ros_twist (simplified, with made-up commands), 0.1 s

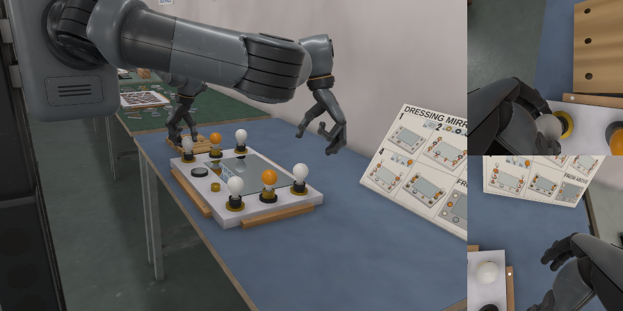R 587 -188 215, -35 21 -91, 67 -63 -40, 68, tips 16 5 124, 27 89 125, 6 89 124, -13 40 66. L 394 260 104, 23 -36 -91, 64 -65 42, 36, tips 17 -19 124, 26 -71 125, 6 -71 125, -14 -43 57. Base. Camera 20 -869 507, 41 84 -36, 90 -44 1

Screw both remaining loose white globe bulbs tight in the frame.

right_twist: {linear: {x: 0.000, y: 0.000, z: 0.000}, angular: {x: 0.00, y: 0.00, z: 0.00}}
right_gripper: {position: 0.067}
right_thumb: {thumb_x: 0.000, thumb_y: 0.000, thumb_z: 0.000}
right_index: {index_x: 0.000, index_y: 0.000, index_z: 0.000}
right_middle: {middle_x: 0.000, middle_y: 0.000, middle_z: 0.000}
right_ring: {ring_x: 0.000, ring_y: 0.000, ring_z: 0.000}
left_twist: {linear: {x: 0.005, y: 0.008, z: 0.001}, angular: {x: 0.00, y: 0.00, z: 0.00}}
left_gripper: {position: 0.023}
left_thumb: {thumb_x: -0.010, thumb_y: 0.158, thumb_z: 0.032}
left_index: {index_x: 0.010, index_y: -0.060, index_z: 0.012}
left_middle: {middle_x: 0.000, middle_y: -0.061, middle_z: 0.021}
left_ring: {ring_x: 0.000, ring_y: 0.000, ring_z: 0.000}
cmd_vel: {linear: {x: 0.000, y: 0.000}, angular: {z: 0.00}}
